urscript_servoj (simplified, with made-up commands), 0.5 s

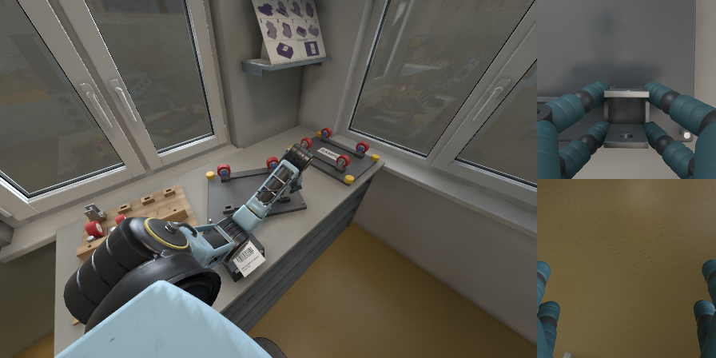R joints 53 92 -121 132 32 -45 56, 174 -338 573, 0 0 -100, 99 16 0, 112, tips 19 -66 131, 19 66 131, -19 66 131, -19 -66 131. L joints 28 17 -3 94 -2 -109 143, 539 376 760, 20 33 -92, 85 -53 -1, 23, tips 19 20 130, 19 -20 130, -19 -20 131, -19 20 130. Torso joints 557. Base. Head 44 41. Camera 113 59 1265, 54 53 -65, 70 -72 0
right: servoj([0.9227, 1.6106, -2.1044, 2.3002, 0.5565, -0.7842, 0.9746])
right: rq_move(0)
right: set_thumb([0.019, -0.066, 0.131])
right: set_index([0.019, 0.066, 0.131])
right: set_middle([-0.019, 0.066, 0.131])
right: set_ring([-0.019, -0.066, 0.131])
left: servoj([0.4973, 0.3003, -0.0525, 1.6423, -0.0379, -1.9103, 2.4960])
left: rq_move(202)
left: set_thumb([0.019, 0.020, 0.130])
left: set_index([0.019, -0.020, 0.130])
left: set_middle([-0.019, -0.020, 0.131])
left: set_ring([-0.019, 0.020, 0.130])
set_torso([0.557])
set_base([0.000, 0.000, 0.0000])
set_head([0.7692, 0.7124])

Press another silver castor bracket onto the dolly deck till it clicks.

left: servoj([0.4634, 0.2947, -0.0451, 1.5968, -0.0400, -1.8342, 2.4970])
left: rq_move(236)
left: set_thumb([0.019, 0.006, 0.125])
left: set_index([0.019, 0.002, 0.121])
left: set_middle([-0.019, 0.002, 0.122])
left: set_ring([-0.019, -0.002, 0.121])
set_base([0.000, 0.000, 0.0001])
set_head([0.7662, 0.7140])
